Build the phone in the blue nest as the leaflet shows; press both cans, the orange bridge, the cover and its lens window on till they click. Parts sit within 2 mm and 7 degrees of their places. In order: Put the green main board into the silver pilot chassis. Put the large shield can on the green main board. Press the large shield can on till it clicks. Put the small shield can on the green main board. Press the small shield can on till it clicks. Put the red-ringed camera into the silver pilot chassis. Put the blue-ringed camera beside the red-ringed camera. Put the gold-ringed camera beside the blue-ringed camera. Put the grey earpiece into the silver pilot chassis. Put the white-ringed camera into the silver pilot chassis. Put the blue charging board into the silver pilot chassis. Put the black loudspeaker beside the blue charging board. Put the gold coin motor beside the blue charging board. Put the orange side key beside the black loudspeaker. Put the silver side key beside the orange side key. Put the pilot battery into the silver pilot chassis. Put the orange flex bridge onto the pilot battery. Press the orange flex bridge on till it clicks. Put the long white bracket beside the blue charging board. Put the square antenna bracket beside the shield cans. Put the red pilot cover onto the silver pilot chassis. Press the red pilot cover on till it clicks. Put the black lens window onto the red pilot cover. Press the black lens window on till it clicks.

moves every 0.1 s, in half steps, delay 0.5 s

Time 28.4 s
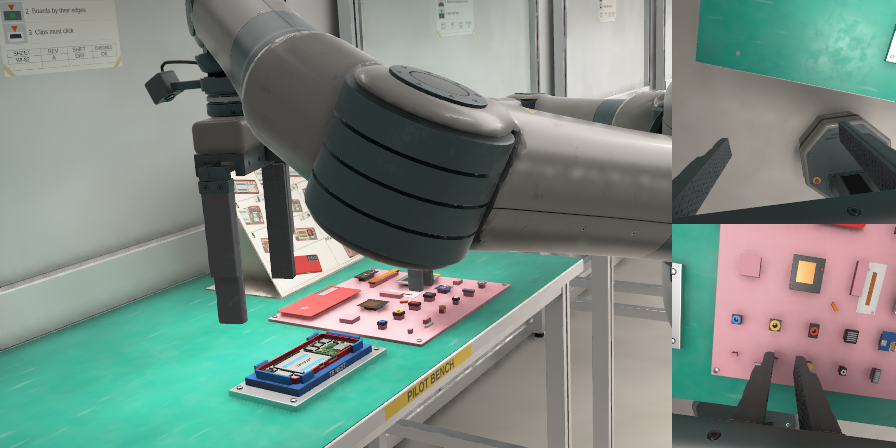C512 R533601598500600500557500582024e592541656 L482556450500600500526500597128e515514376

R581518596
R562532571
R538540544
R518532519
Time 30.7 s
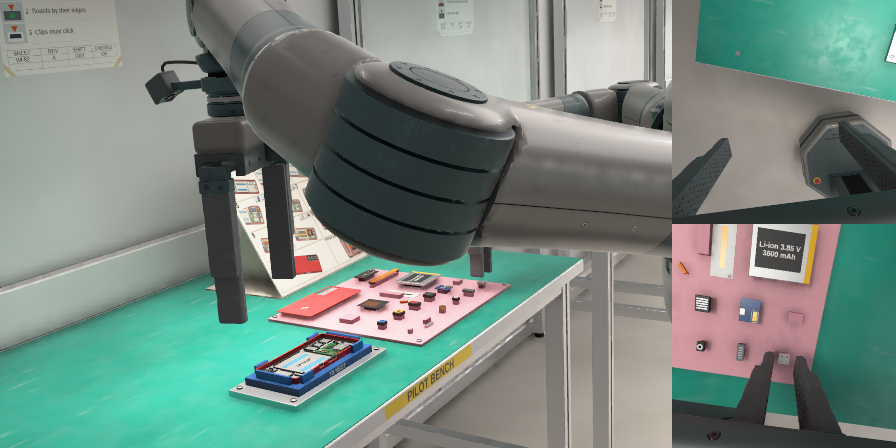C512 R562608634500600500556500583024e642539662 L482556450500600500526500597128e514514376

hold
R502500499
hold
hold
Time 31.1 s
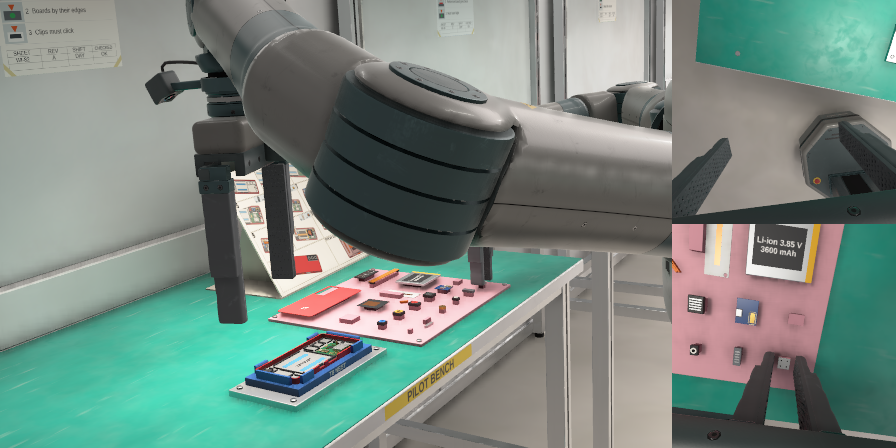C512 R562612634500600500556500583024e642540662 L482556450500600500526500597128e514514376

hold
hold
R502498499500502500487
hold
hold
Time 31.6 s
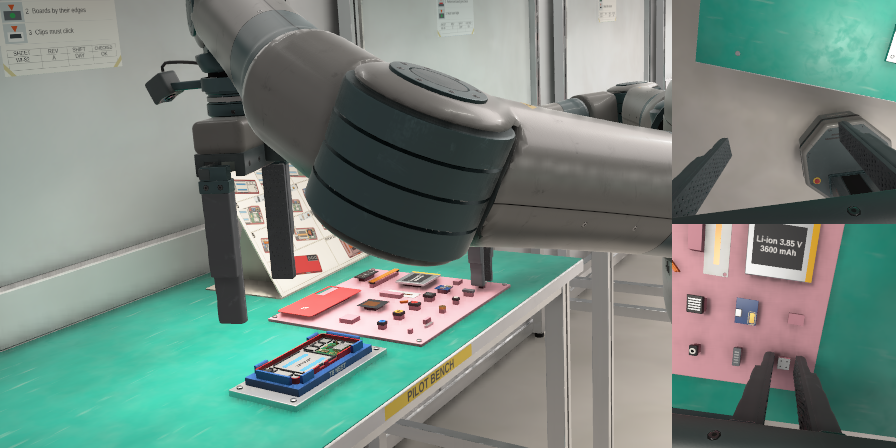C512 R562612634500600500556500583024e642540662 L482556450500600500526500597128e514514376

hold
R500488497
R499472496501498502497
R488452484501498502506
R470436462
R447440437
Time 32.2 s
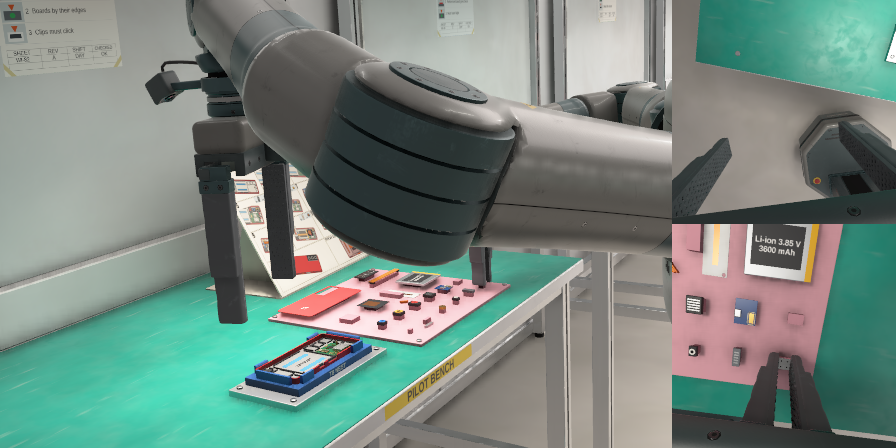C512 R562612634500600500557500582013e642540662 L482556450500600500526500597128e514514376

R426458416e380500506
R415480402e356498499
R410492396
R410498393
